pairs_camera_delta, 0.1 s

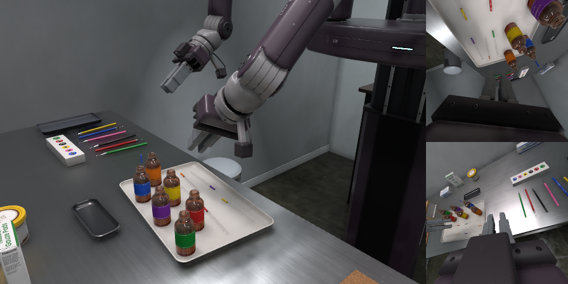R -113 -143 897, -57 77 -28, -54 -11 83, 14. L -32 3 713, -49 50 72, -87 -23 -44, 13. Camera 1252, -1 -92 -40

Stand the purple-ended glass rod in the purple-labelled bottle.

R: position x=+0 y=+0 z=+0 rotation rx=+0.0 ry=-0.1 rz=+0.0 | L: position x=+6 y=+2 z=+3 rotation rx=+5.3 ry=-2.3 rz=-7.4
